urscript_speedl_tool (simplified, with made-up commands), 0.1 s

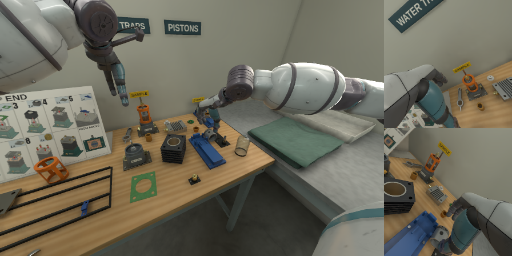R 78 325 526, 7 99 11, -61 -4 79, 70, tips 21 13 154, 30 103 155, 6 103 155. L -268 167 475, 0 100 0, 57 0 -82, 119, tips 22 14 152, 30 -130 154, 6 -130 154. Base. Camera 417, 0 55 84, 100 0 0

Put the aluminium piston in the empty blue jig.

right: speedl(in_tool([-0.006, -0.006, 0.027, 0.13, -0.02, 0.54]), a=5)
right: rq_move(104)
right: set_thumb([0.000, 0.000, 0.000])
right: set_index([0.000, 0.000, 0.000])
right: set_middle([0.000, 0.000, 0.000])
left: speedl(in_tool([0.000, 0.000, 0.000, 0.00, 0.00, 0.00]), a=5)
left: rq_move(0)
left: set_thumb([0.000, 0.000, 0.000])
left: set_index([0.000, 0.000, 0.000])
left: set_middle([0.000, 0.000, 0.000])
set_base([0.000, 0.000, 0.00])
